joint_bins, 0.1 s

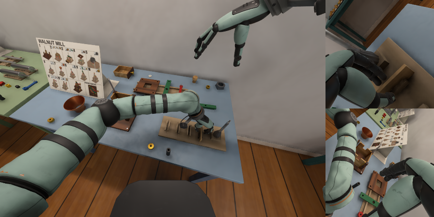R joints 86 63 -25 109 142 -113 42, 440 -141 371, 0 0 -100, 41 91 0, 81, tips 13 -10 103, 18 89 104, 3 90 105. L joints 81 11 -71 80 102 -64 -8, 392 -187 38, 0 -1 -100, 24 97 -1, 23, tips 13 -22 104, 18 -57 105, 4 -57 105. Torso joints 206. Base. Head 0 43. Camera 165 -2 518, 60 0 -80, 0 -100 0

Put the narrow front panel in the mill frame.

128 128 128 128 128 128 128 255 128 128 128 128 128 128 128 128 128 128 128 128 128 128 128 128 72 128 128 128 128 128 128 128 128 128 128 128 128 128 128 128
